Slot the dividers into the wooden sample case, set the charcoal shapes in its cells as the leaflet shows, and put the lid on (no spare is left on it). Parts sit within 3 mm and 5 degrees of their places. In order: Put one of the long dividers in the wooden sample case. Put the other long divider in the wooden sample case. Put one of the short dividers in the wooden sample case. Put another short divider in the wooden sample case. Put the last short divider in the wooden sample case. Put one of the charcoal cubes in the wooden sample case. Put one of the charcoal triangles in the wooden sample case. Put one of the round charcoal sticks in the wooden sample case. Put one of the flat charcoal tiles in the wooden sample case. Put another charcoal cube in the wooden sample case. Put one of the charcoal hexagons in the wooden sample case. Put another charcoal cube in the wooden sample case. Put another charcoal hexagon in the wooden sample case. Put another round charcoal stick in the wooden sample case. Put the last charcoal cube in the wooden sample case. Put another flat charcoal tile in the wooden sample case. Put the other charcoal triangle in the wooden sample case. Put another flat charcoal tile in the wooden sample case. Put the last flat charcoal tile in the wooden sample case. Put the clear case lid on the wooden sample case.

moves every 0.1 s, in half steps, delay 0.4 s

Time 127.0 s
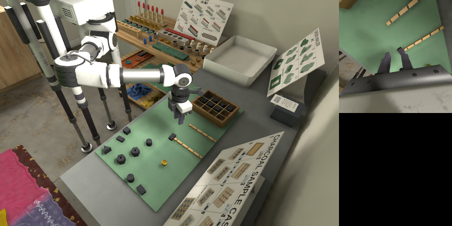C547 R510656392501600500545499411027e419590387

R409502441500516502500
R411506444500516502500
R419516450500514500500
R434528458500512500500
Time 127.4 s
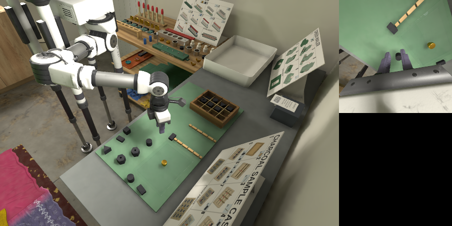C547 R491656380501600500534500406027e400590390

R455534471500508500500
R474532481500506502500
R487520493
hold
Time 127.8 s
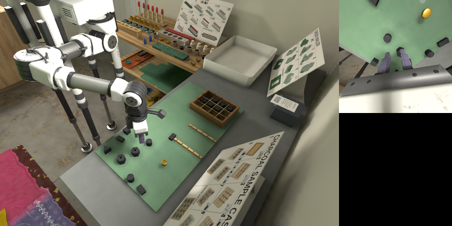C547 R473658369500600500523500403027e386591395

hold
hold
R500500500500500500512
hold
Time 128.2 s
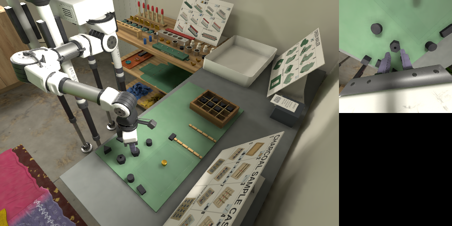C547 R467664364500600500518500402027e382593396

hold
hold
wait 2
R502504500
R502512500
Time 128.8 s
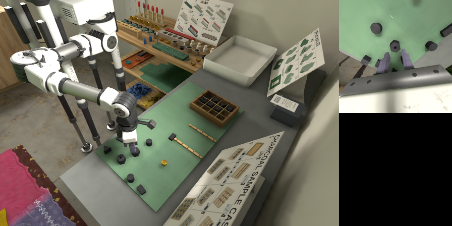C547 R467664364500600500519500402038e382593396

R502518500
R500520500
R500518500
R500518500
R500520500e500516498
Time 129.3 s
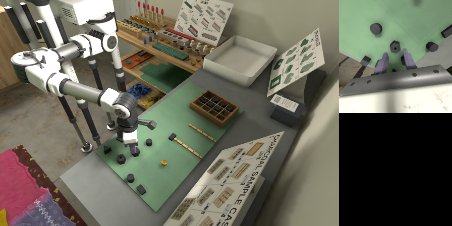C547 R467665364500600500519500402039e382594396

R500520500e496520499
R500516500e498512500
hold
hold
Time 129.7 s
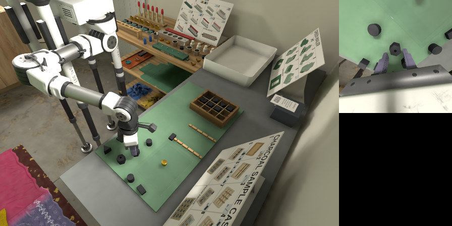C547 R467669364500600500519500402039e382596396

hold
hold
R500500500500500500488
hold
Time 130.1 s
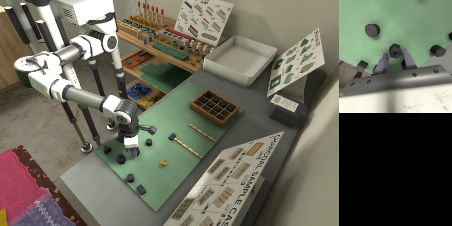C547 R467672364500600500518500402039e382598395

hold
hold
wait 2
R500490500
R500474500
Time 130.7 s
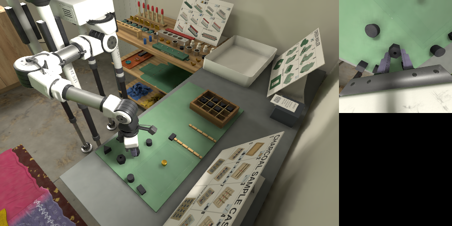C547 R467672364500600500518500402030e382598395

R500454500
R500440500
R513432505500502500500
R533430516500506500500
R561442531500508500500
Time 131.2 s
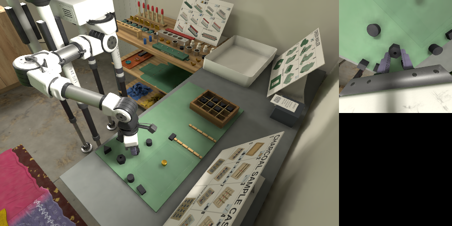C547 R467668364500600500518500402030e382597396

R580462544500510500500
R595482551500512500500
R601494553500512498500
R601500551500512498500
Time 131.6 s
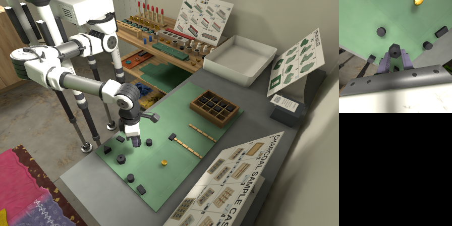C547 R471655366500600500516500401030e384590396

R599500552500510500500
R599500552500510500500
R599500552500512500500
R599500552500512500500
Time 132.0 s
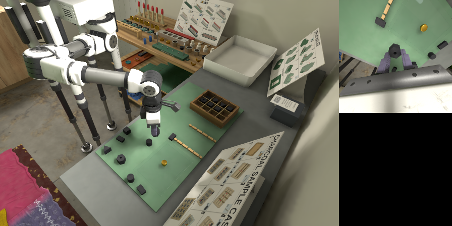C547 R490651376500600500508500400030e398586391

R599500552500512500500
R599500552500510498500
R599500552500510498500
R599500552500512500500
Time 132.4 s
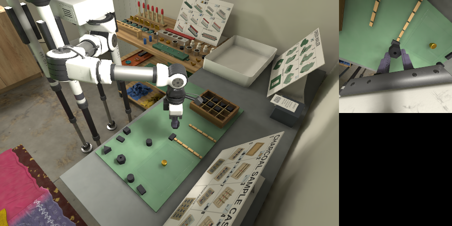C547 R510651387500600500500500400030e417586388

R601500553500512500500
R601500553500510498500
R599498552499510498500
R599500552499512498500
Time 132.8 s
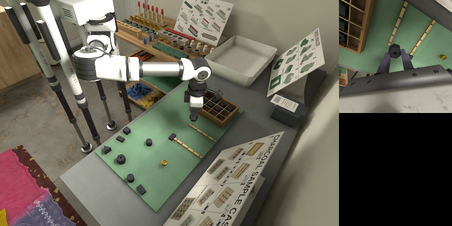C547 R530651398500600500492500400030e437586389

R597504552500512500500
R587516547500510500500
R571530539500508498500
R551538527499506498500
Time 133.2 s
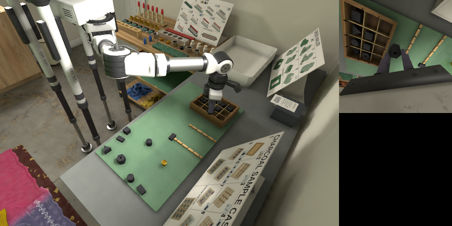C547 R551651408500600500484500401030e458587394

R532536514499506498500
R517526508
R506514501
hold
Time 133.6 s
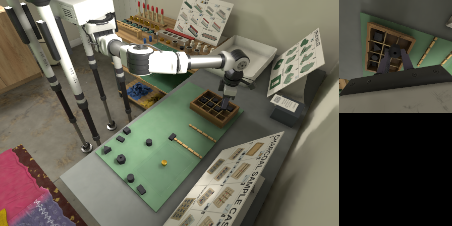C547 R567656418500600501477501403030e476591404

hold
hold
R498514501
R498530501
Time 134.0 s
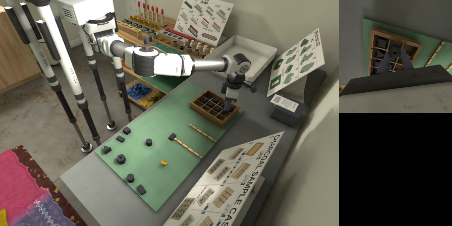C547 R570660419500600500475500403030e480594406

R498540500
R500538500
R500532500
R500524500
R500512500
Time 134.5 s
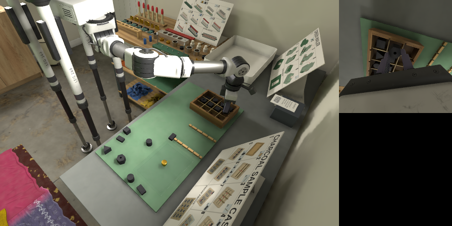C547 R570664419501600500475500403030e480595406

hold
hold
hold
R500500500500500500503
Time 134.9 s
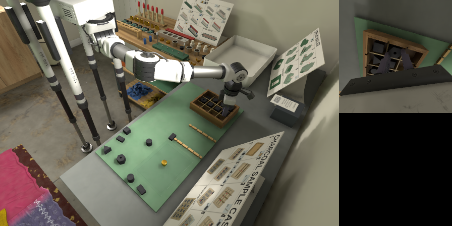C547 R570670419500600500475501403030e481599406

hold
hold
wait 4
R500482500
R498462500
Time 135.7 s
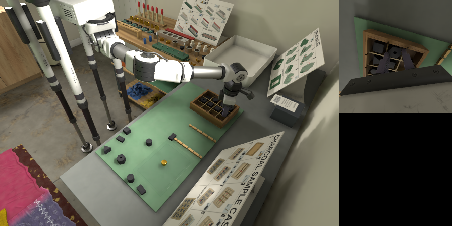C547 R570670419501600500475501403033e481599406

R481446491500498500500
R461446481500496500500
R432456465500494500500
R412472456501492502500
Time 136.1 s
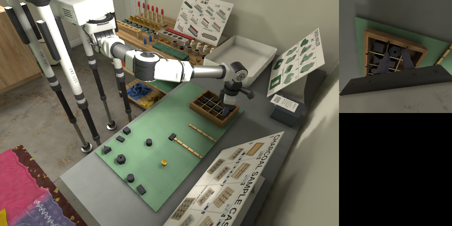C547 R570668419501600500475500403033e480598406

R399488451501492502500
R395496450500492500500
R395500450500492500500
R393502450501492502500e395498465
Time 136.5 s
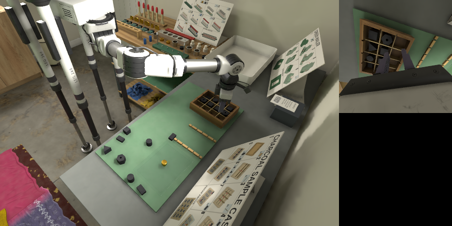C547 R560658414501600500479500402033e473592401

R395502450501492502500
R395502448500492500500
R395500448500492500500
R395500450500492502500
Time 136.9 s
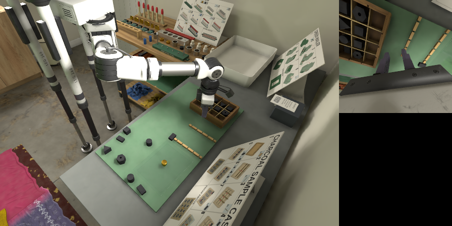C547 R539657404501600500484500401033e452588392

R395500450501492502500
R395500450502492500500
R395502450500492500500
R399504451500494502500
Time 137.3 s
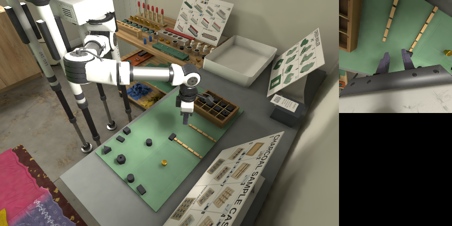C547 R518657394501600500490500400033e430587387

R410514456500494502500
R422524463500494500500
R444532474500494500500
R465532483
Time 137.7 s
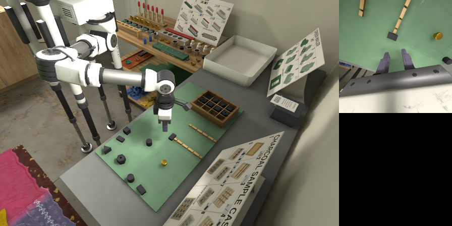C547 R496657384501600500496500400033e408587389

R485522492
hold
hold
hold
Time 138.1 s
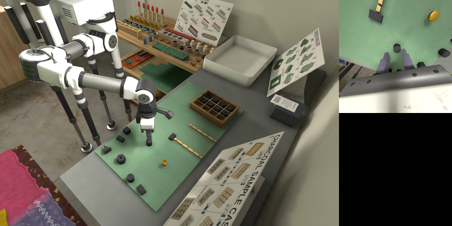C547 R482662377501600500500500400033e393589392

R500518500
R500536500
R500542502
R500532500
R500518500
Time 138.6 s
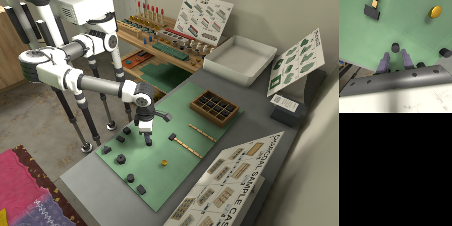C547 R481664377501600500500500400033e392590392

hold
hold
hold
R500500500500500500490
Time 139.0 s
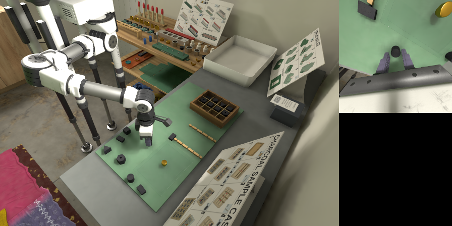C547 R481671377501600500500500400033e393593391

hold
hold
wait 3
R500490500
R500474500
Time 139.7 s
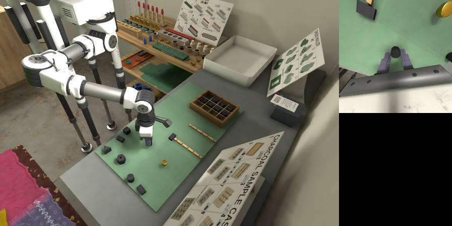C547 R481672377501600500500500400025e393594391

R500454500
R500440500
R513432507500498500500
R536434521500494500500
R564446536500492500500
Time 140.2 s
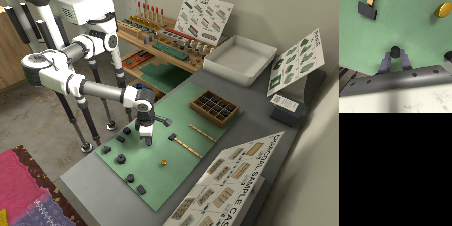C547 R481670377501600500500500400025e393593392

R584468547501490502500
R596486554502490500500e593500479
R600496557500490500500e595508481
R600498557500490500500e595504488
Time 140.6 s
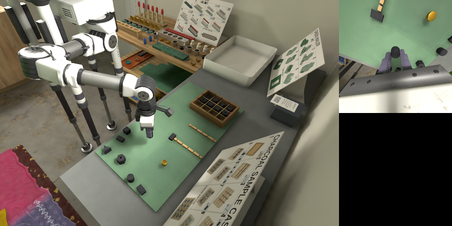C547 R484657378501600500501500400025e394586392

R600500557500490500500e602504493
R600500555500490500500e601504499
R600502555500490498500
R600500557500490498500
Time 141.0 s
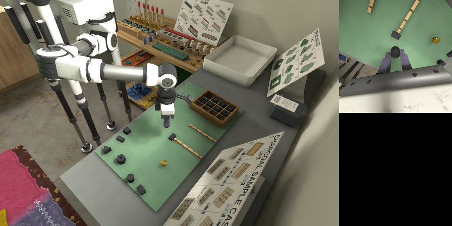C547 R502652388500600500508500400025e411585388

R598500556499490498500
R598500556498490500500
R596504554500490500500
R589512550500492500500
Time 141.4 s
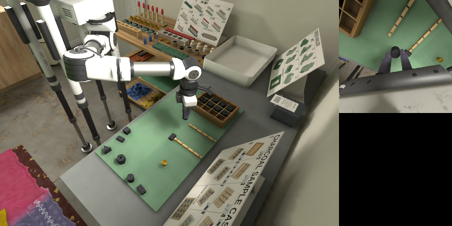C547 R522652400500600501515501401025e433586388

R576524543500492498500
R556532532500494498500
R535534518500496498500
R517526508
